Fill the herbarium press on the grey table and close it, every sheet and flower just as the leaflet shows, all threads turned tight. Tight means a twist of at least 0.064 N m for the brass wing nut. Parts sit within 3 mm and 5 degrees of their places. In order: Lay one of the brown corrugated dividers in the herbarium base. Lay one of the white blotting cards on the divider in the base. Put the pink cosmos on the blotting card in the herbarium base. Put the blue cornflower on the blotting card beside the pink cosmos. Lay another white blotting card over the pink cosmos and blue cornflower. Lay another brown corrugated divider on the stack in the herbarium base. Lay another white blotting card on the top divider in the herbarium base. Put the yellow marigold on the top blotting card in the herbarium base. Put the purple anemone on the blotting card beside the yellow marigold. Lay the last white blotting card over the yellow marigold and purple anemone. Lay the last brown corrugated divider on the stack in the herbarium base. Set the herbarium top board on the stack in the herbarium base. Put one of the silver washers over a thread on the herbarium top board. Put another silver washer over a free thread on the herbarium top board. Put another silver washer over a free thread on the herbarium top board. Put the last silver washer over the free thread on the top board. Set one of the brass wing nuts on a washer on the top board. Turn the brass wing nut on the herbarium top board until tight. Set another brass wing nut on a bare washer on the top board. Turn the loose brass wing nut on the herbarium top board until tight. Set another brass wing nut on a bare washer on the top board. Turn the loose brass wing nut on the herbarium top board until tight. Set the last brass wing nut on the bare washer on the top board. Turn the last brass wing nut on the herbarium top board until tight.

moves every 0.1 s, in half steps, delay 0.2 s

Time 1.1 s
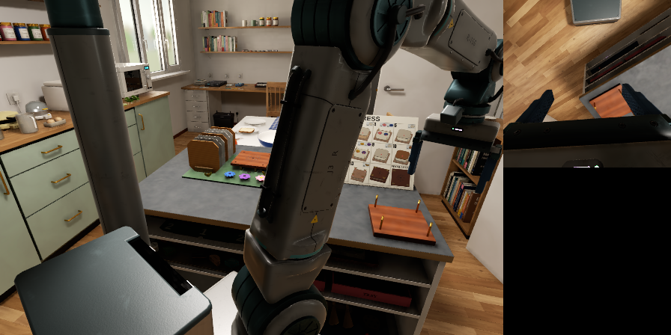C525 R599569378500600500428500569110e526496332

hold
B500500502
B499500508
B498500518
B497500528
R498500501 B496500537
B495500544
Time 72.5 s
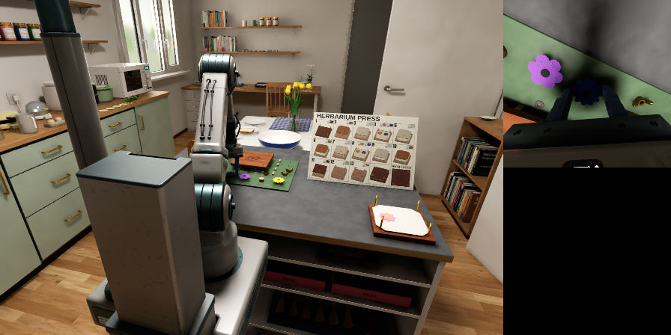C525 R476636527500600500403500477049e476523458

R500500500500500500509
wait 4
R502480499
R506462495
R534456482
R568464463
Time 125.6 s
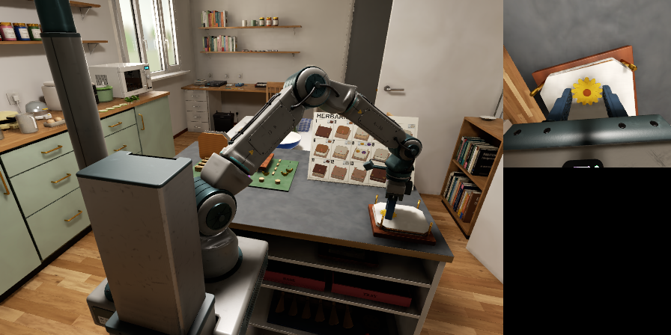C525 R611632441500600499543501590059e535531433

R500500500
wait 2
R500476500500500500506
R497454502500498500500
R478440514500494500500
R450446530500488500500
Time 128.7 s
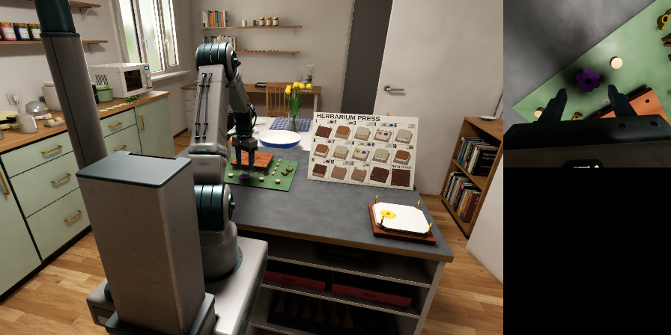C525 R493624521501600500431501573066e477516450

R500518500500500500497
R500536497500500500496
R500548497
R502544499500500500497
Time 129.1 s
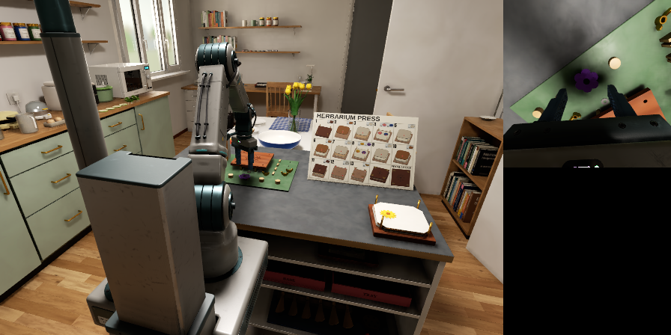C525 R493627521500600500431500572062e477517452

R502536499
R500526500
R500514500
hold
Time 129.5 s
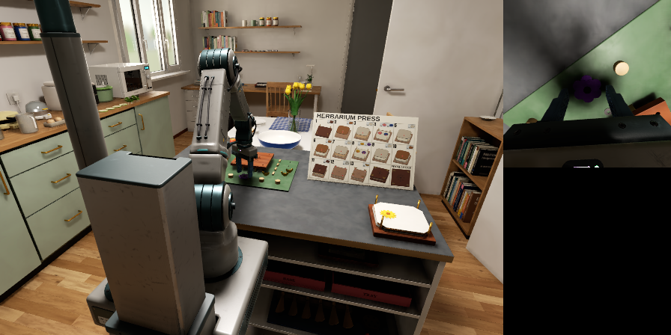C525 R493634521500600500431500572059e477520455

hold
hold
R500500500500500500497
R500500500500500500496
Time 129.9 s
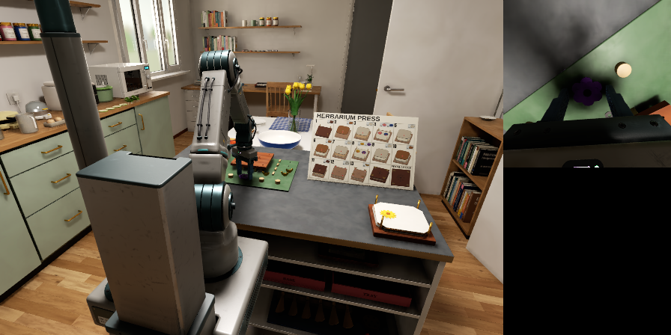C525 R493636521500600500431500572059e477520455

hold
R500498500500500500497
hold
R500500500500500500497
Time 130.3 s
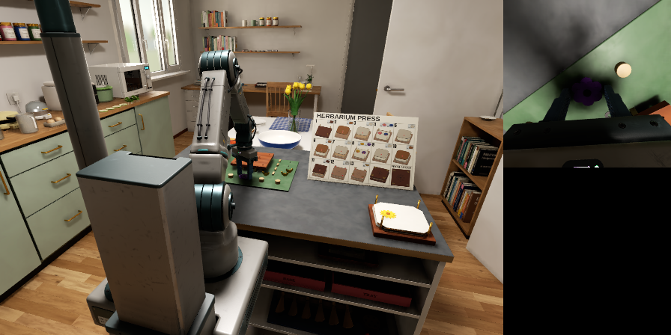C525 R493636521500600500431500572052e477520455

hold
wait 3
R500482500
R505464496
R531456481
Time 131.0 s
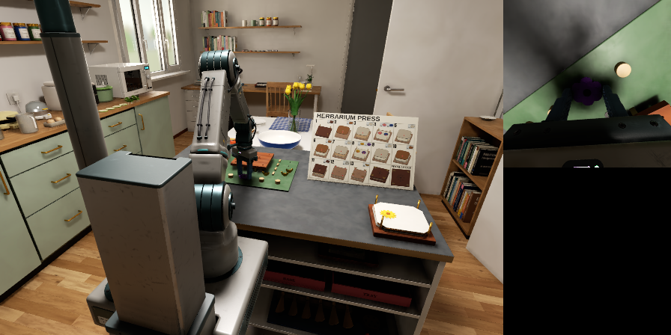C525 R493636521500600500431500572050e477520455

R562464460
R595474443
R609482432
R615486427
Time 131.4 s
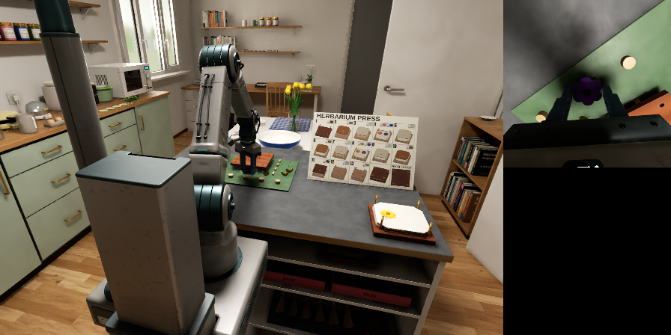C525 R499629517500600500431500572050e480516450

R615486427500498500500
R615484427
R614484425
R614484425
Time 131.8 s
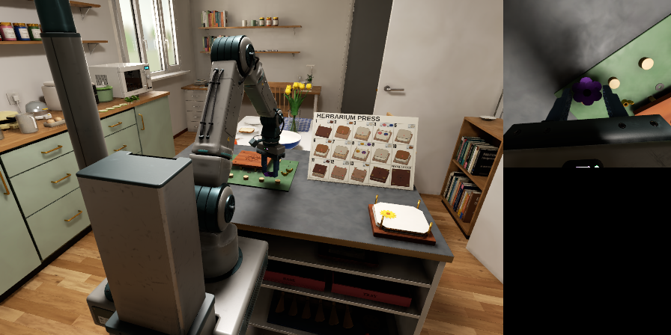C525 R525625501500600500431500572050e492511440

R613484424497500500500
R613484424
R613482424
R615484423500498500500
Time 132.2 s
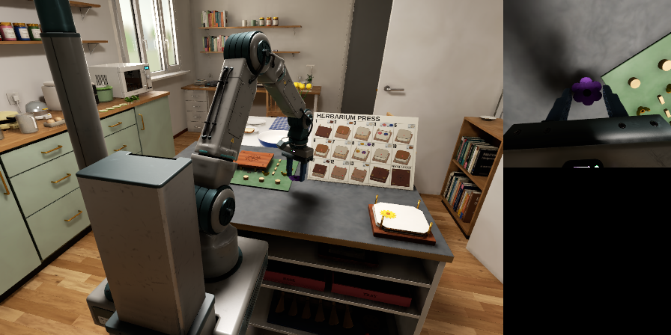C525 R548622485500600499430500572050e501510434

R615486423
R613490424
R610492423
R612494422
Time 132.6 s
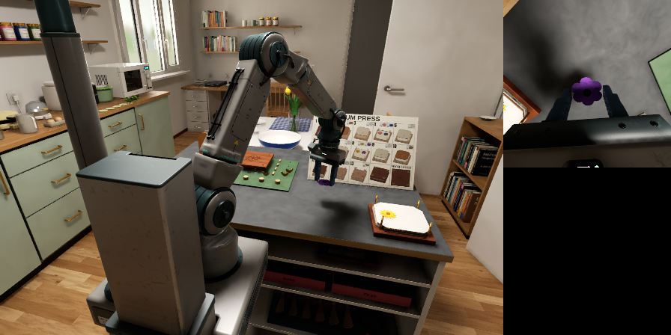C525 R571618469499600499430500571050e512512429

R612498422
R613502421
R613506421
R613510421
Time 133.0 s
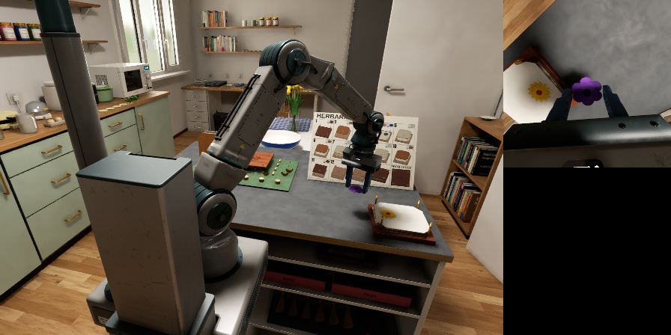C525 R594617453499600499430500571050e525517424

R609512425
R593510434
R574506449
R541504471
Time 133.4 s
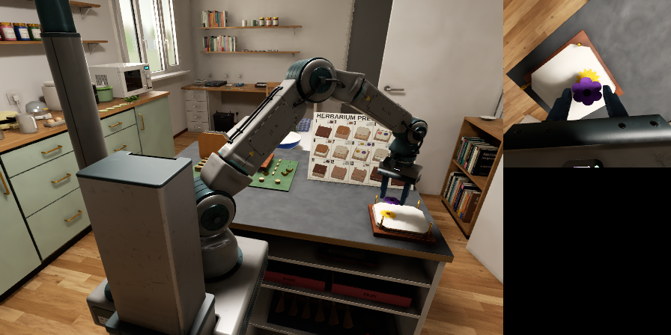C525 R617619437499600499430500571050e539528419

hold
hold
R498498501
R503502500
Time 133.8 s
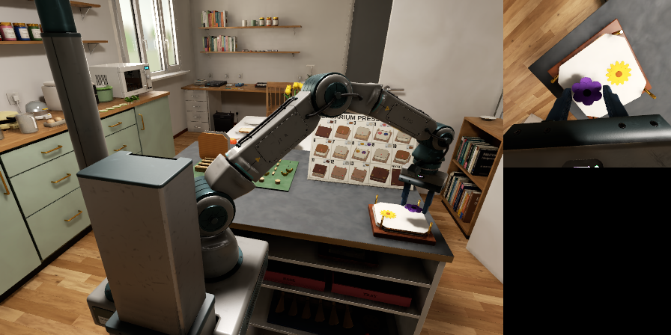C525 R624620432499600499430500571050e543531418

R510514510
R517530519
R520542523
R517544519
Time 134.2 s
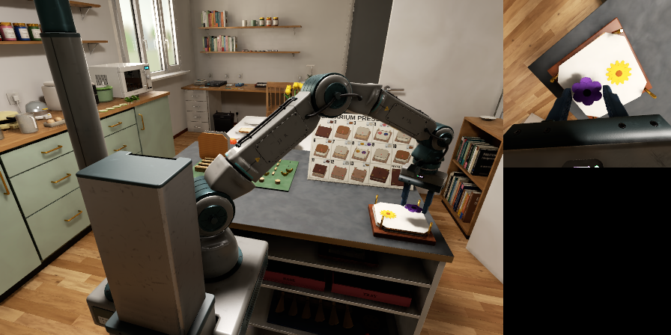C525 R625622433499600499430500571050e545534419

R511536512
R504528505
R501514502
hold
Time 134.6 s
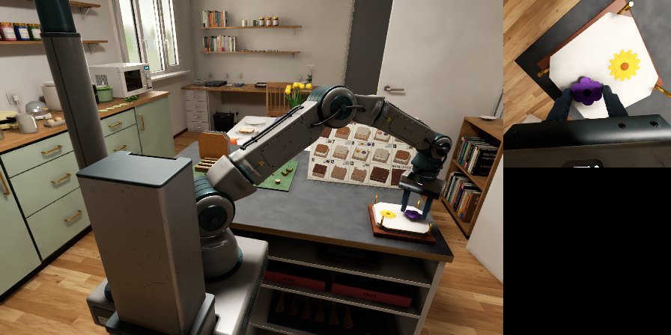C525 R629630437499600499430500571050e548540421

R500500500
hold
hold
hold
R500498500500500500510
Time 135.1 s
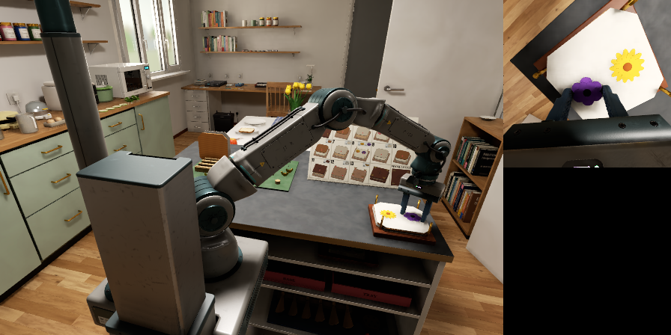C525 R628631437499600499430500571050e549540421

hold
hold
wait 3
R500476500500500500497
R495454504
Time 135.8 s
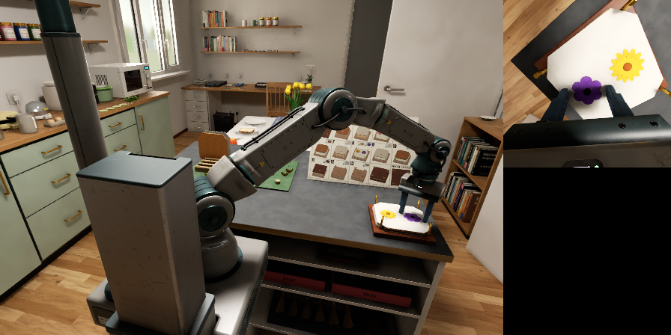C525 R629631437499600499430500571060e549540421

R479440519
R456446541500498500497
R429462569
R410478586500498500497e434450543
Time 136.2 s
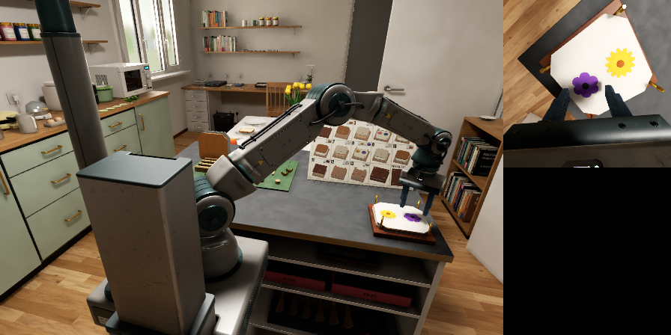C525 R626622439500600499430500571054e544534421

R399488595
R397488596501498502497
R397488596501496504500
R397488596501494504497
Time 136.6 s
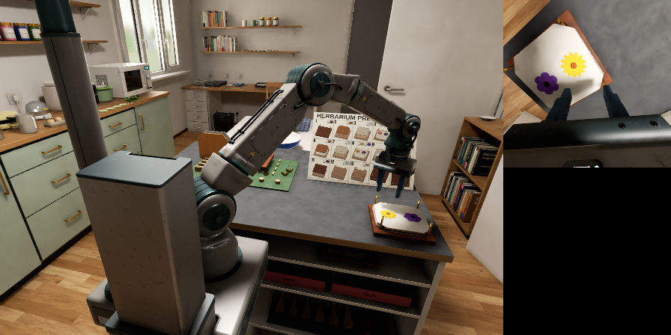C525 R608618457500600499429500570048e530524429

R397492599502490506500
R396492597505486506497
R397492596508478511500
R396494597511472514497
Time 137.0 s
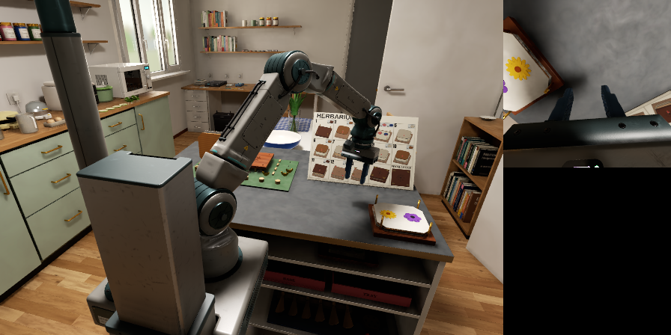C525 R586616477497600501425497566042e519519435

R394496598513464517500
R391496598515456519497
R390496597517448525500
R389498595521442527497
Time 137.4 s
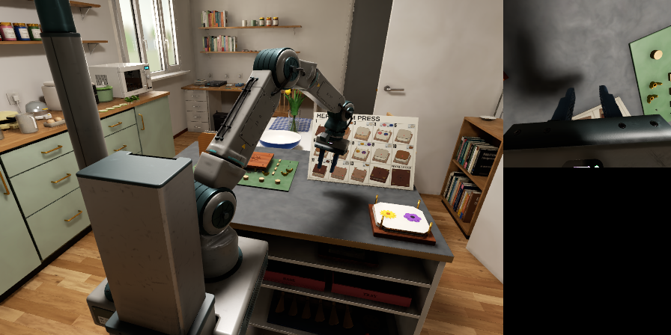C525 R565615497486599506413485548036e515519439

R390500597529438528500
R388500598539436528497
R388498598546436528500
R390498597551438527497
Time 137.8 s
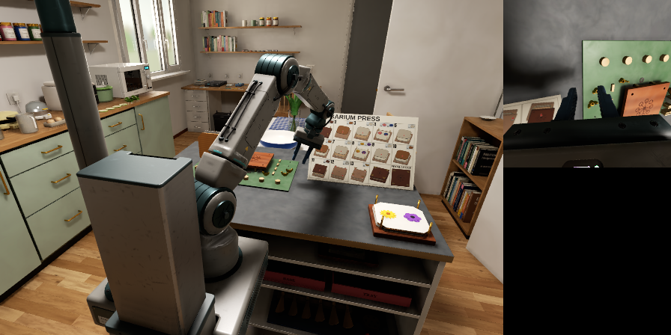C525 R542614517464593512407464505030e518525444

R390498597553440527500
R390498597555440526497
R390498597558442524500
R390496597561446524497
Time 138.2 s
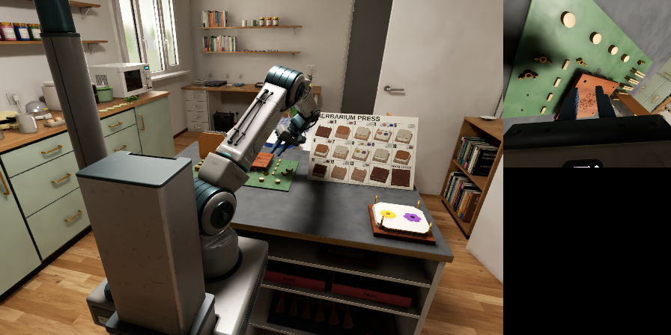C525 R519614536440577521425455451024e524536450

R390496597565452523500
R395498593567458522500
R408498580561468517500
R430498563548478514500
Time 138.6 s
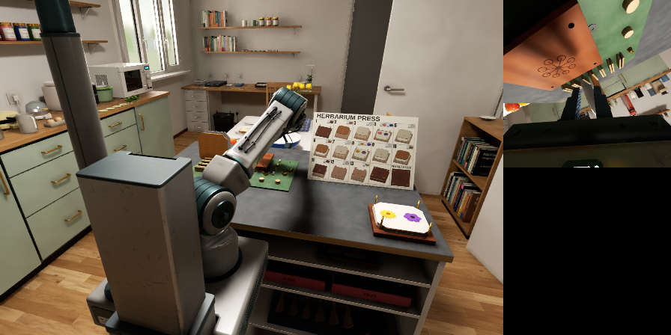C525 R496613556421556523458476413021e525555462

R462498536529490508500
hold
hold
R502500499
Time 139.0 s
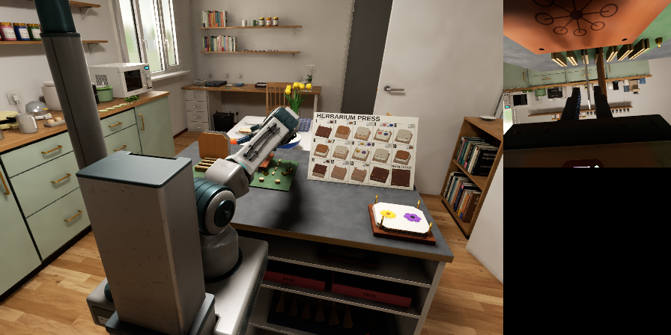C525 R484613567413543525472500404021e523565468

R497500502500500500497
R482496503500500500496
R468492507
R454494510
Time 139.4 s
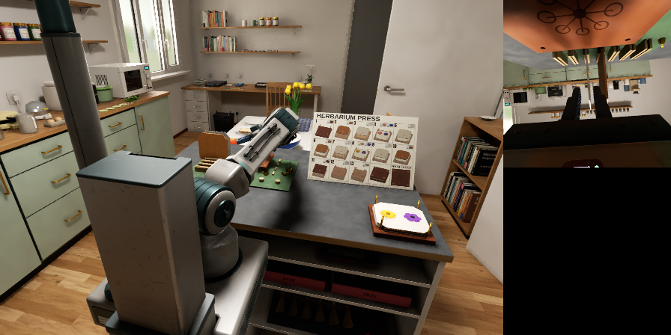C525 R484613567413542526471500404017e523565468

R451500512
R458506512
R472510509
R485508504
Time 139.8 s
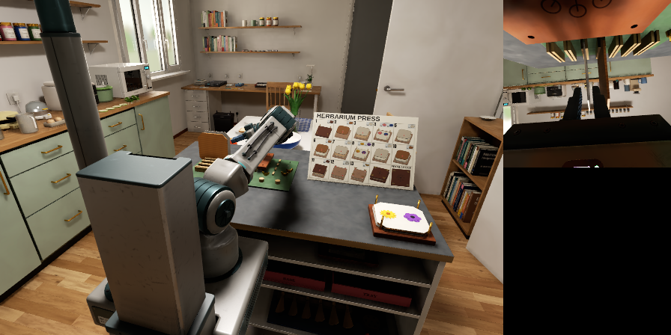C525 R475613569413543526472500404017e519564470

hold
hold
hold
R501500502500500500483
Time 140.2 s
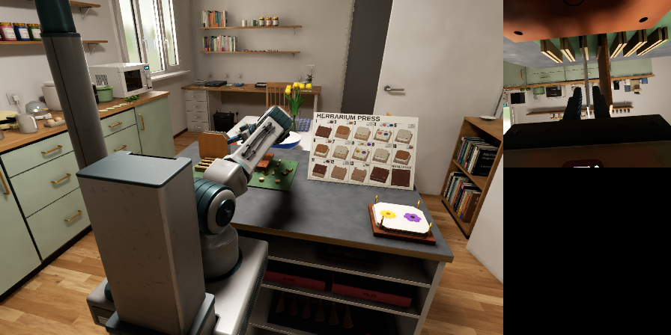C525 R472614570413542526471500404017e518564470

hold
R500500500
hold
hold
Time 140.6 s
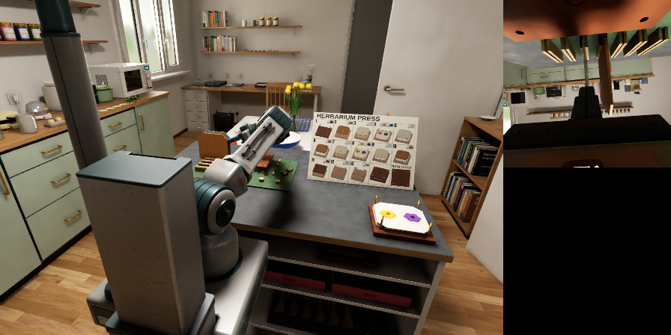C525 R472614570413542526471500404001e518565470

hold
R500482500
R500462500
R500440500
R505432496499500496500
R527430487489506478500
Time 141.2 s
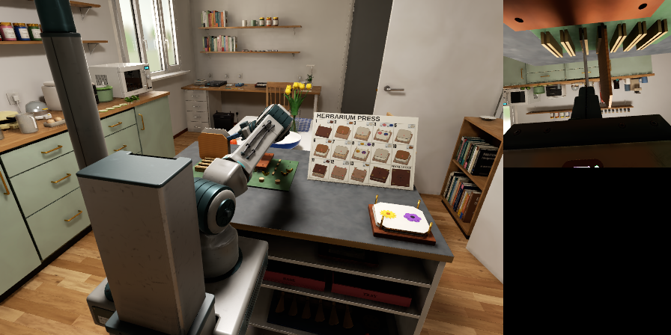C525 R472607570413543526471500404001e518561470

R555436473476512458500
R573434464471520449500
R581432464473526448500
R586424462476530448500
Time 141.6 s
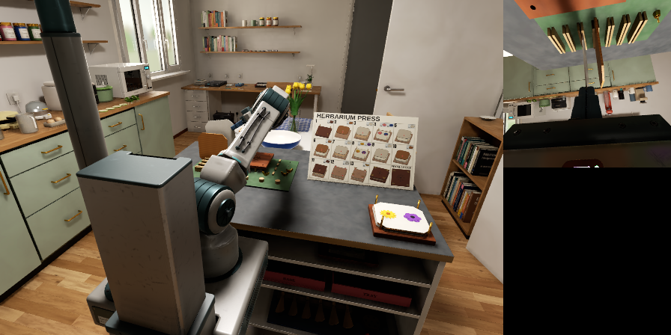C525 R481593566428565525463495407001e512545464

R588416460480534450500
R587410459482538453500
R586410454484542457500
R585416450487544460500
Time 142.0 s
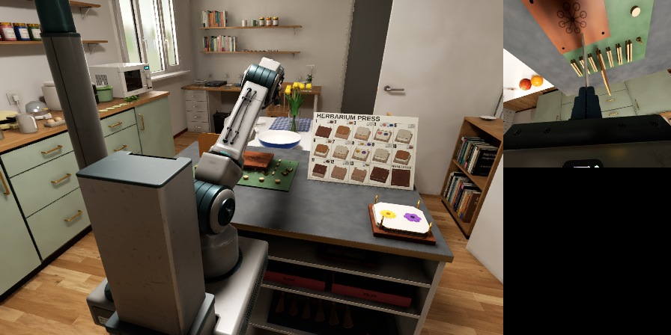C525 R499576558461588527441499419001e504528456

R585432443488546461500
R585462430482548463500
R584490419475550464500
R585510407472554463500
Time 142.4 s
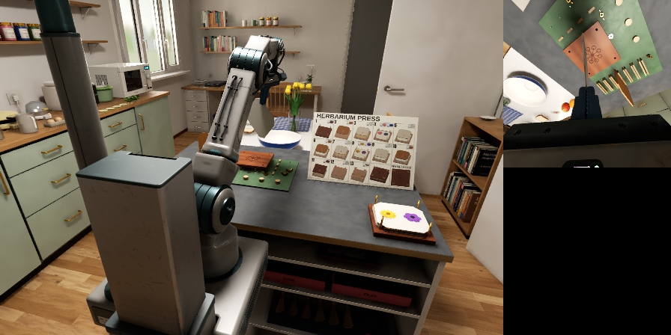C525 R517562546496597525419511442001e496517447

R586516399472556463500
R587510390475558461500
R587504386478558459500
R581494383482556456500
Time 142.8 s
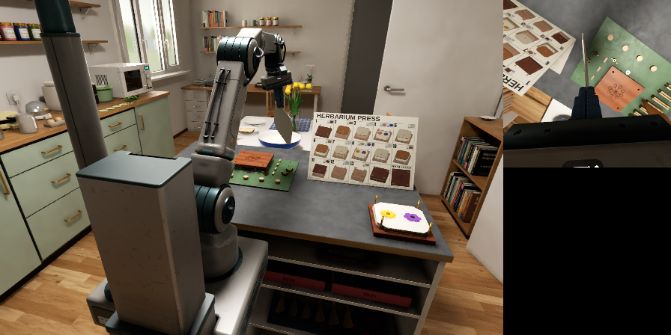C525 R534564525526596503407526474001e490511441

R577488381484556457500
R575490385487552457500
R576500392488546458500
R578522411488540461500
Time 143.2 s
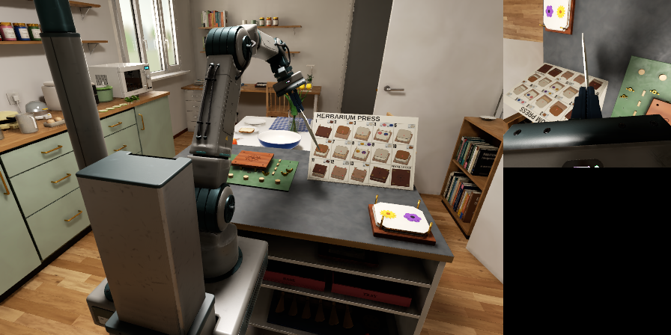C525 R550562501550584478415552506001e486506434

R579548429486534465500
R583572447487528470500
R584584456488522471500
R583590454487520473500
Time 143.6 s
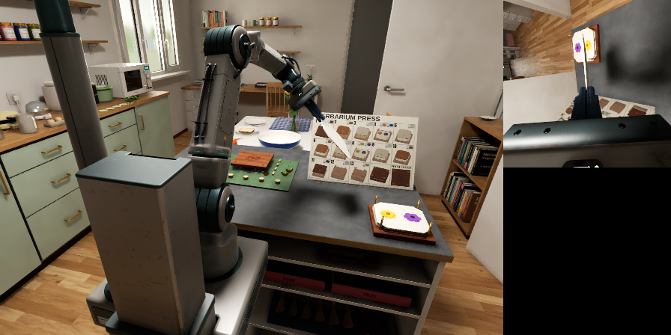C525 R567570486561567458434573520001e487508438

R580592454487516473500
R578590448487514473500
R574586441485512471500
R570584434485508471500
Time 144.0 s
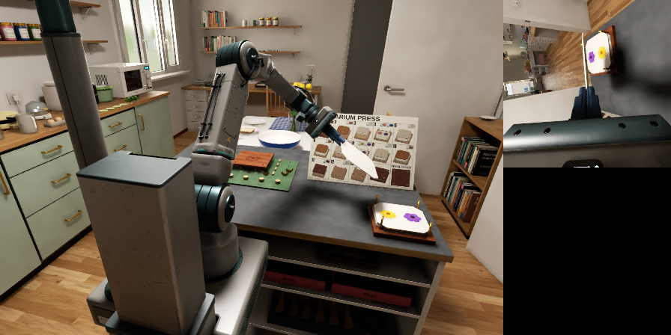C525 R583588476567550444453586520001e493518450

R568584431485506471500
R567580423485502471500
R563576421484500472500
R551564431486498478500
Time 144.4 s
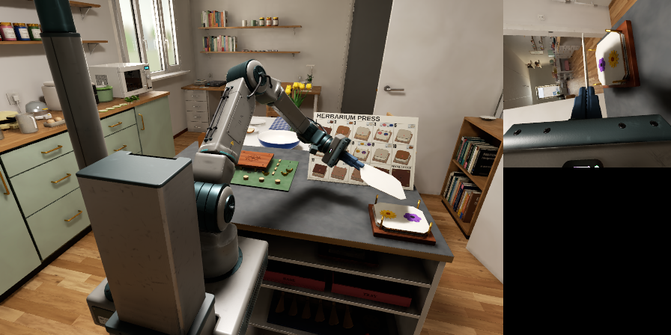C525 R598605462572529437473595512001e498532462

R537548446489498483500
R521526469494498489500
hold
R500500500500500500500
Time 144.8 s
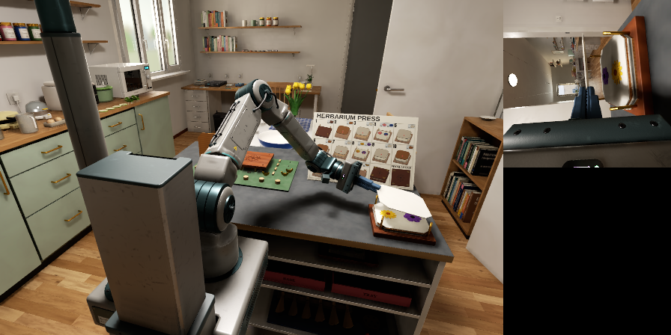C525 R606615451576514436485599504001e502545469

hold
hold
hold
R500504503499500498500
R500516503
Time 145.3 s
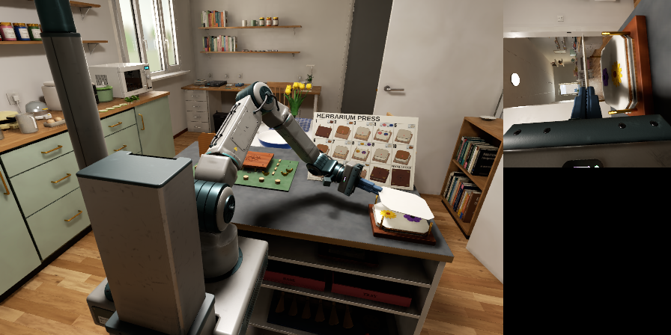C525 R606615451576514436485599504001e503545469

R500528503
R500532500
R500534500
R499528498
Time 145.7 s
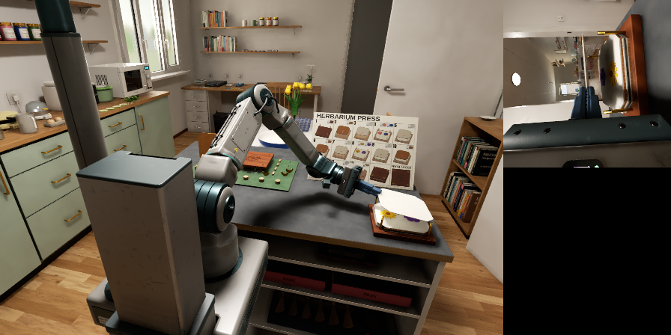C525 R606619451576513436486599503001e503549471

R499522498
R502512499
hold
R500500500
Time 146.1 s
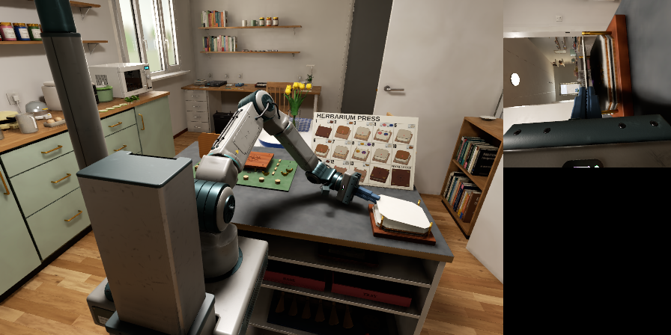C525 R606624451576513436486599503001e504553472

hold
hold
hold
R500500500500500500519
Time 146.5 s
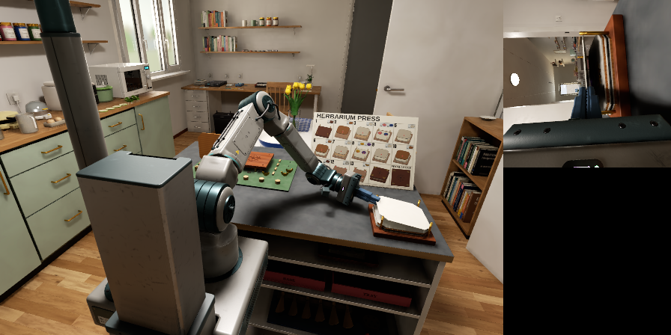C525 R606625451576513436486599503001e504553472

hold
hold
hold
hold
hold
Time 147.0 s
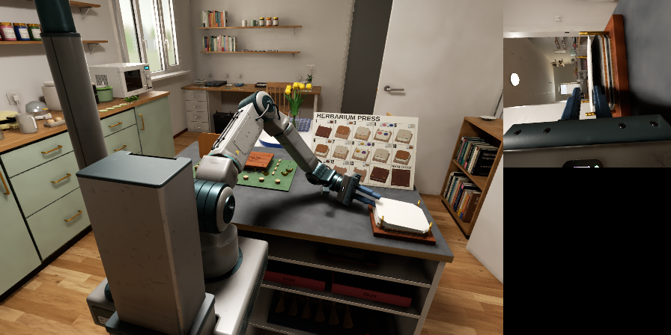C525 R606625451576513436486599503020e504553472

hold
hold
hold
R494500505
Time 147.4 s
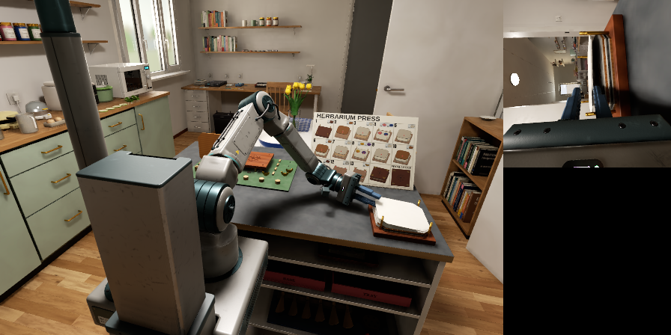C525 R606625451576513436486599503020e504553472

R486500511
R477500520
R474500522
R471500525
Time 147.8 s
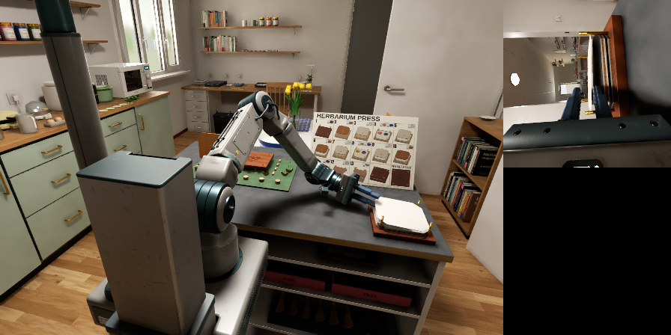C525 R605625452576513436486599503020e503552473

R469498526
R463478531499502508500
R453458541496506518500
R438464550492510542500
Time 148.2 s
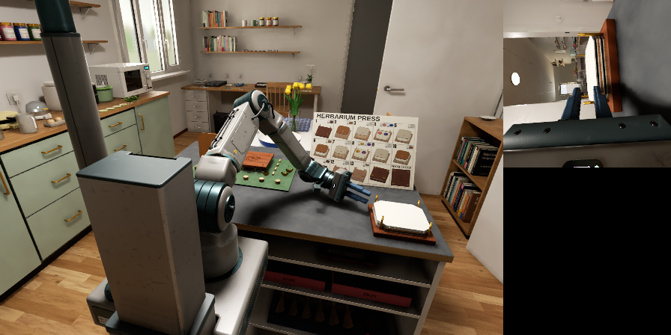C525 R598624458576513436485599503020e498550473

R424488558487512563500
R419502565487510575500
R414504568489506578500
R412504570496500581500
